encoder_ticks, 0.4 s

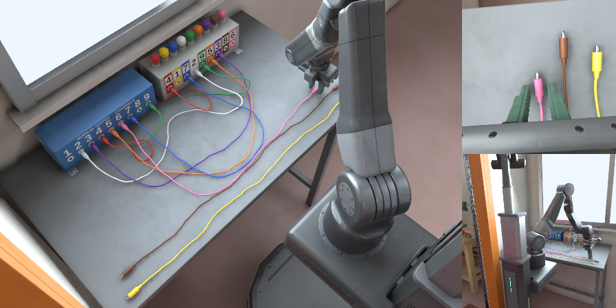R joints 29 46 101 -18 29 75, 420 -310 822, 0 -17 -98, -100 -2 0, 24. Torso joints 443. Base. Camera -32 518 1847, 38 -38 -84, -71 -71 0
2379,2566,3200,1845,2383,2903,24,443,0,0,2048

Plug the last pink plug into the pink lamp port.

2379,2578,3202,1832,2369,2916,24,443,0,0,2048
